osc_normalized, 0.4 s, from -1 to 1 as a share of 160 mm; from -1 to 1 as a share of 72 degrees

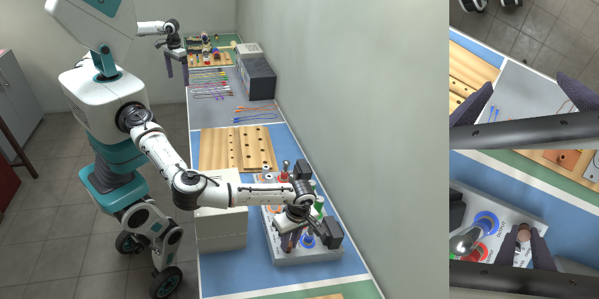R 224 -738 90, 0 0 -100, -93 36 0, 25. L 480 177 283, 0 0 -100, 0 100 0, 128. Base. Camera -259 -953 916, 52 56 -64, 72 -69 -1

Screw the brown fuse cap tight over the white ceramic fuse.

[0.002, 0.000, -0.002, 0.000, 0.000, -0.619, 1.00, 0.000, 0.000, 0.000, 0.000, 0.000, 0.000, -1.00, 0.000, 0.000, 0.000]
